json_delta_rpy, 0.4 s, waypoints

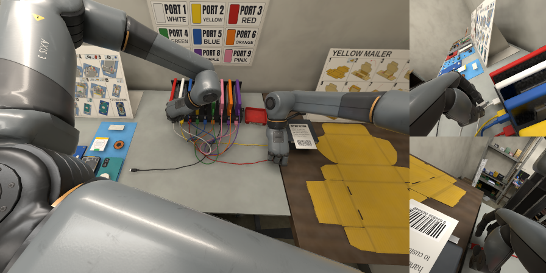R 448 -171 22, -1 -19 -98, -98 -18 4, 8, tips 17 29 108, 25 63 109, 6 43 75, -13 40 66. L 465 250 89, 13 11 -98, 39 -92 -5, 0, tips 16 -38 123, 24 -56 125, 6 -51 124, -14 -43 56. Base. Head 18 58. Camera 116 22 577, 51 17 -84, 31 -95 0

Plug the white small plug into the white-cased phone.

{"right": {"thumb": {"thumb_x": 0.0, "thumb_y": 0.2, "thumb_z": 0.0}, "index": {"index_x": 0.0, "index_y": -0.1, "index_z": 0.0}, "middle": {"middle_x": 0.0, "middle_y": 0.0, "middle_z": 0.1}, "ring": {"ring_x": -0.1, "ring_y": 0.1, "ring_z": -0.3}}, "left": {"position": {"x": 16.2, "y": 4.2, "z": 1.5}, "rotation": {"roll": 1.6, "pitch": 0.2, "yaw": -7.3}, "thumb": {"thumb_x": 3.8, "thumb_y": -21.5, "thumb_z": -9.2}, "index": {"index_x": -1.0, "index_y": 12.9, "index_z": -5.1}, "middle": {"middle_x": 0.0, "middle_y": 9.0, "middle_z": -5.0}, "ring": {"ring_x": 0.1, "ring_y": -0.1, "ring_z": 0.0}}, "head": {"pan": 0.1, "tilt": 0.0}}
